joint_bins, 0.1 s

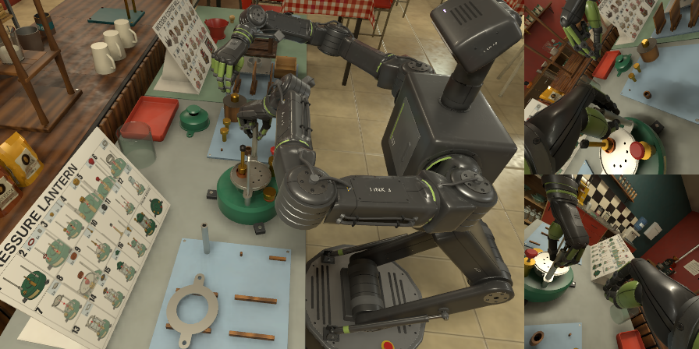R joints 88 52 -70 80 124 -62 -45, 565 -188 252, 15 35 -92, 36 85 38, 0, tips 15 42 124, 24 50 125, 6 50 125, -10 41 60, -21 40 55. L joints 98 17 -86 104 66 -71 57, 468 -74 186, 4 -2 -100, -82 57 -4, 6, tips 16 -34 124, 24 -54 125, 6 -55 125, -10 -42 56, -22 -42 51. Torso joints 338. Base. Camera 408 705 808, 3 -71 -71, -99 -9 5

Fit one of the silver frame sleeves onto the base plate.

128 128 128 128 128 128 128 0 128 128 128 128 128 128 128 128 128 128 128 128 128 128 128 128 128 128 128 128 128 128 0 128 128 128 128 128 128 128 128 128 128 128 128 128 128 128 128 128 128 128
